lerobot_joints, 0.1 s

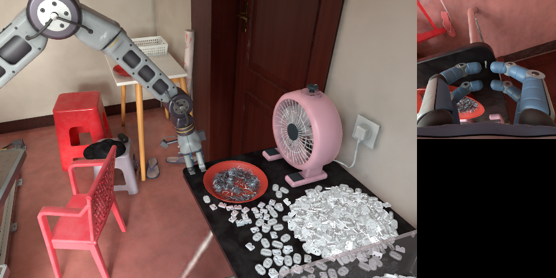R joints -8 47 94 -7 26 -73, 963 82 82, 24 -2 -97, 6 100 0, 13, tips 18 -15 130, 18 14 130, -18 15 131, -18 -15 131. Torso joints 333. Base. Camera 836 -780 760, 15 83 -54, 98 -18 1
{"j1.pos": -8.2, "j2.pos": 46.7, "j3.pos": 94.4, "j4.pos": -6.6, "j5.pos": 25.6, "j6.pos": -72.7, "grip.pos": 11, "thumb_x.pos": 18.4, "thumb_y.pos": -15.2, "thumb_z.pos": 130.3, "index_x.pos": 18.4, "index_y.pos": 14.2, "index_z.pos": 130.3, "middle_x.pos": -18.4, "middle_y.pos": 14.8, "middle_z.pos": 130.7, "ring_x.pos": -18.4, "ring_y.pos": -14.8, "ring_z.pos": 130.7, "t1.pos": 332.6, "forward.pos": 0.0, "left.pos": 0.0, "turn_left.pos": 0.0}

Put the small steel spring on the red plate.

{"j1.pos": -8.2, "j2.pos": 46.7, "j3.pos": 94.5, "j4.pos": -6.7, "j5.pos": 25.4, "j6.pos": -72.7, "grip.pos": 4, "thumb_x.pos": 18.4, "thumb_y.pos": -10.2, "thumb_z.pos": 130.3, "index_x.pos": 18.4, "index_y.pos": 9.2, "index_z.pos": 130.3, "middle_x.pos": -18.4, "middle_y.pos": 9.8, "middle_z.pos": 130.7, "ring_x.pos": -18.4, "ring_y.pos": -9.8, "ring_z.pos": 130.6, "t1.pos": 332.5, "forward.pos": 0.0, "left.pos": 0.0, "turn_left.pos": 0.0}
